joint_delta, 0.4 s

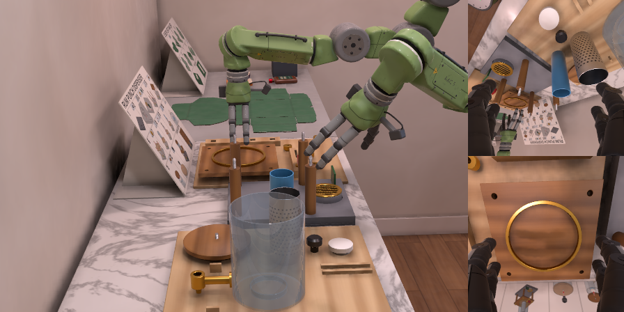R joints 5 25 57 18 43 -123 -42, 630 -248 119, 0 0 -100, 18 98 0, 126, tips 19 -74 147, 18 74 147, -18 74 147, -18 -74 147. L joints 29 -20 93 47 95 -144 -100, 513 272 242, 33 -47 -82, 82 57 0, 126, tips 18 74 146, 18 -74 147, -18 -74 147, -18 74 146. Torso joints 815. Base. Camera 914 1474 697, -14 -93 -35, -99 17 -4

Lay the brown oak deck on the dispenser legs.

R507521474496493511486499t500500500i500500500m500500500r500500500 L500500500499500499500500t500499501i500500500m500500500r500500500 B500500500
